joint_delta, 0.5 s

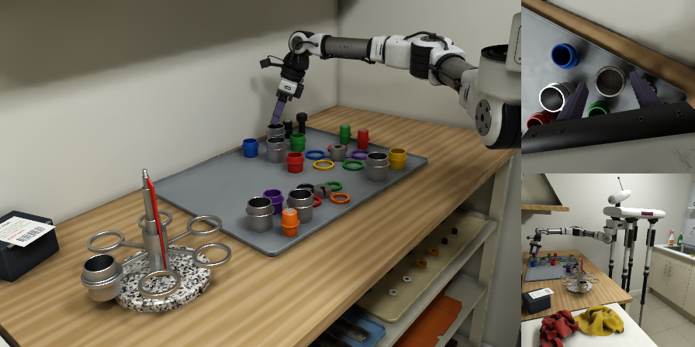R joints 48 94 -92 56 -73 72 -31, 934 -180 94, 30 23 -93, 60 -80 -1, 67. Torso joints 668. Base. Camera 9 853 541, 63 -65 -41, -73 -68 -5

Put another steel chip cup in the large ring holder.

R499478489500489479496472 B500500500
